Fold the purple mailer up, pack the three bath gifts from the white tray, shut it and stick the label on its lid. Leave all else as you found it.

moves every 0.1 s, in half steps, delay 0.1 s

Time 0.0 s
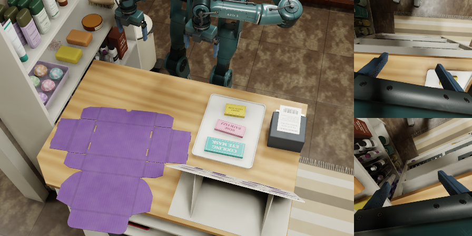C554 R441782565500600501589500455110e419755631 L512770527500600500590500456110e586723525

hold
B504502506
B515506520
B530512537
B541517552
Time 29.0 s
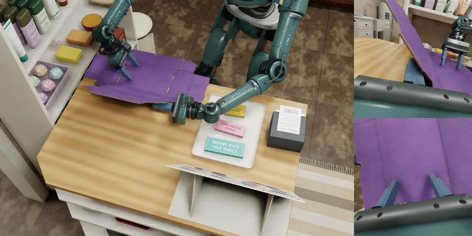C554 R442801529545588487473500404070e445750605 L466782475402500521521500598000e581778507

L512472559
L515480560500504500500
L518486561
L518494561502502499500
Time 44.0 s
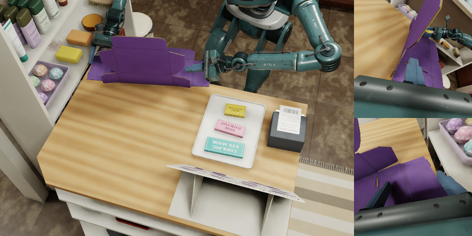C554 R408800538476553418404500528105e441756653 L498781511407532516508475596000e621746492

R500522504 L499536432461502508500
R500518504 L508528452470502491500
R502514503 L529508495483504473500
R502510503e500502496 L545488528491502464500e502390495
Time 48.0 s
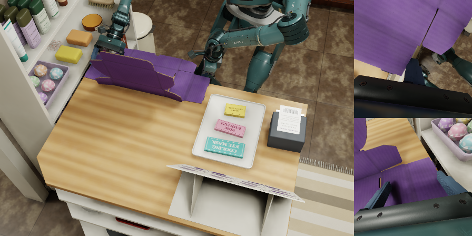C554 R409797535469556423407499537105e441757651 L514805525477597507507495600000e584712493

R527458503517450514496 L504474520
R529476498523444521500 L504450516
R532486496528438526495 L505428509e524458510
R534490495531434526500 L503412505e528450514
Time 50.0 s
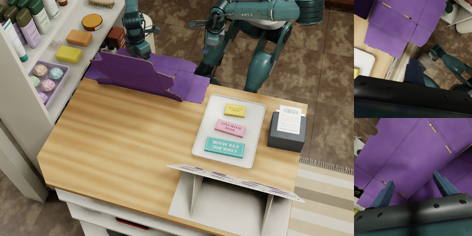C554 R457784522503600498575497434088e448736596 L515772529477597507507495600000e594697497

R514500492502482503500
R500500500
hold
R500500500500500500500
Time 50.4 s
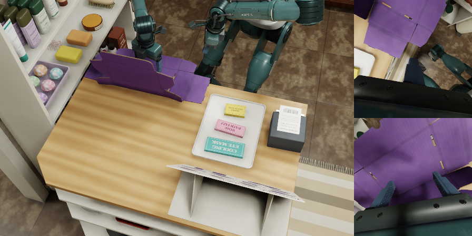C554 R461784520500600500584500446088e449735594 L515772529477597507507495600000e594697497

R500500500
B500498501
R502500499 B499497502
R501500497500502500500 B499496503
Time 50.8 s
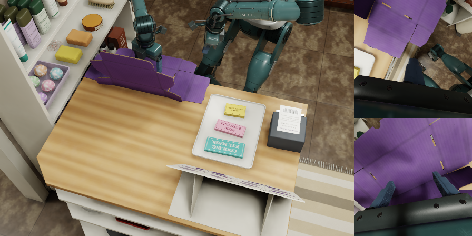C554 R461784520500600500584500446088e449735594 L515772529477597507507495600000e594697498

R503500496 B499495504
R503500496500502500500 B499494505
R503500496 B499493505
R503500498500502500500 B499492505
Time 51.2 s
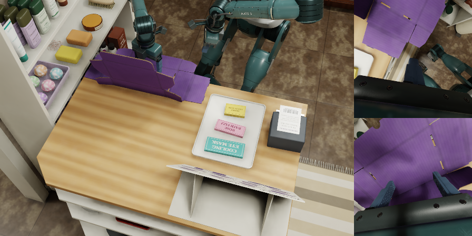C554 R461784520500600500584500446088e448735594 L515772531476597507505495600000e594697500

R503500496500504500500 B499491506
R503500496 B498490507
R504500495500504500500 B498489508
R506500494 B498488509
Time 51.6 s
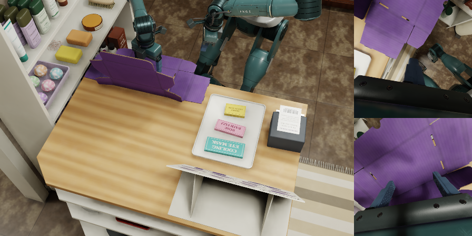C554 R461784520500600500584500445088e446735594 L513772533476597506503495600000e593697504

R505500493500504500500 B498487509
R503500494500504500500 B498487510
R504500495500504500500 B498486510
R506500494500504500500 B498485510
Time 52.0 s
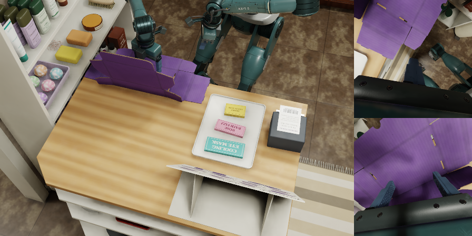C554 R461784520500600500584500445088e444735593 L512772535476597505500495600000e593697509

R505500493500504500500 B497485511
R505500493500504500500 B497485511
R508500493500504500500 B497484511
R507500492499506498500 B498484512
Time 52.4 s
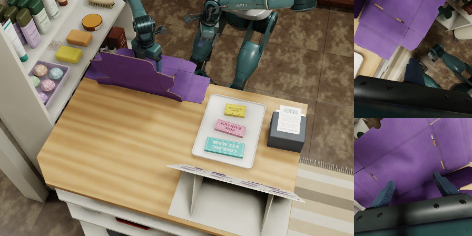C554 R461784520500600500584501446088e442735593 L510772539476597505497495600000e591697515

R505500493499506498500 B498483512
R507500492500504500500 B497483512
R505500493500504500500 B497483512
R506500494500506500500 B497483512
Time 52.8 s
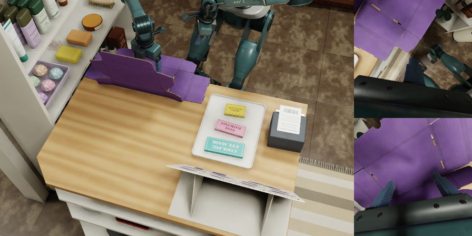C554 R460784520500600500584500445088e439735592 L508772542476597504493495600000e590697522

R507500492 B498483512
R507500492500504500500 B498483513
R507500492500506500500 B497483513
R507500492 B497484512
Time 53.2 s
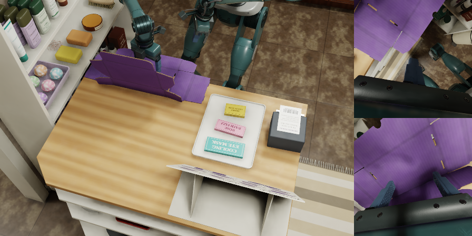C554 R460784520500600500584500445088e437735591 L505772546476597503490495599000e588697528

R506500494498504501500 B497484511
R505500493498504501500 B498484511
R505500493500506500500 B498485511
R505500493 B498486511
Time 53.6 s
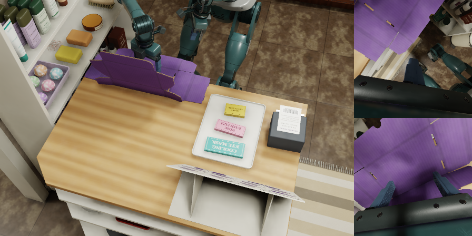C554 R460784520500600500584500445088e435735591 L503772549476597502486495599000e586697534

R506500494500504500500 B497486510
R506500494500504500500 B497486509
R504500495500504500500 B498487509
R504500495500504500500 B498488509
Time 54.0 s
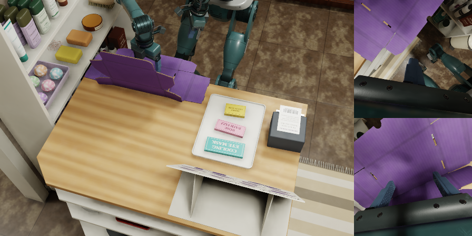C554 R460784520500600500584500445088e433735590 L501772551476597501483495598000e585697539

R503500494 B498489508
R504498495500502500500 B498490507
R504500495500502500500 B499491507
R503500496500502500500 B499492506
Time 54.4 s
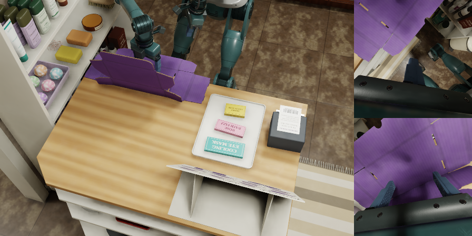C554 R460784520500600500584500446088e432734590 L499772553476597501481495598000e583697543

R503500496500502500500 B499493505
R503500498500502500500 B499494504
R503500498500502500500 B499495504
B499496503
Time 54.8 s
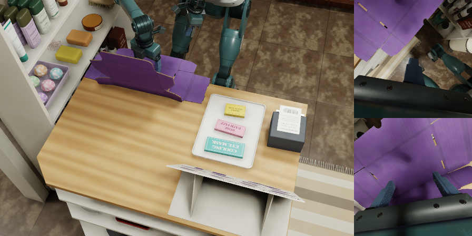C554 R460784520500600500584500445088e431734590 L498772554476597500480495598000e582697545

B499497502
B500498501
hold
hold
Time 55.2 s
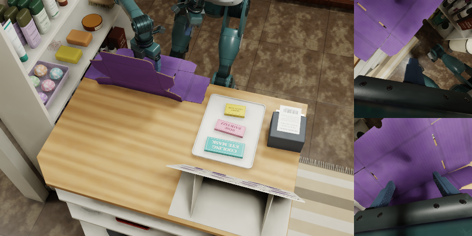C554 R460784520500600500584500446088e431734590 L498772555476597500479495598000e582697546

hold
R500500500
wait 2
R473516501500486500500
R446530502500474500500
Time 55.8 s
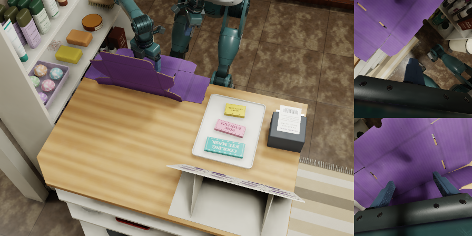C554 R459784520500600500585500447088e430735590 L498772555476597500479495598000e582697546

R433538503500470500500
R437538503500470500500
R452542504500476500500
R469546501498484501500
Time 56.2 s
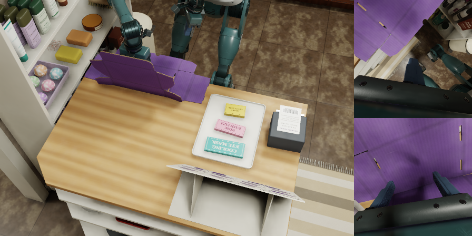C554 R446792521500600500594500467088e424739594 L498772555476597500479495598000e582697546

R484548500
R495544498
R500540500500500500500
R500532500
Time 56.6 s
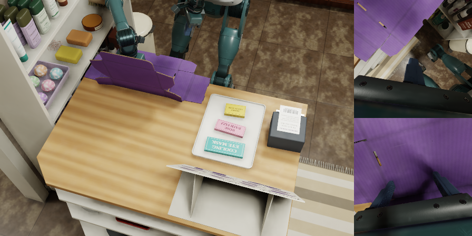C554 R443802521500600500596500471088e424743594 L498772555476597500479495598000e582697546

R500528500
hold
hold
hold
hold
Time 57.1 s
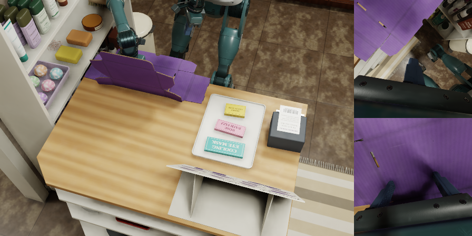C554 R443802521500600500596500471088e425743594 L498772555475597500479495598000e582697546

L495500496
L492500493499498503500
L485500490498496508500
L479498487497494511500
L472494483496492514500
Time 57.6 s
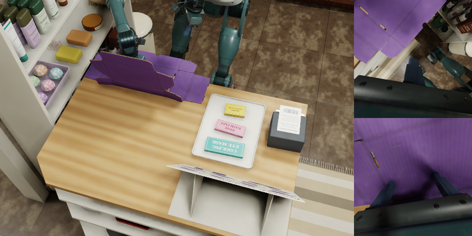C554 R443802521500600500596500471088e425743594 L495772554471596498477495597000e582697546

L464492481496490518500
L457488480495490523500e500510496
L450484480495488528500e501514493
L445478480497488531500
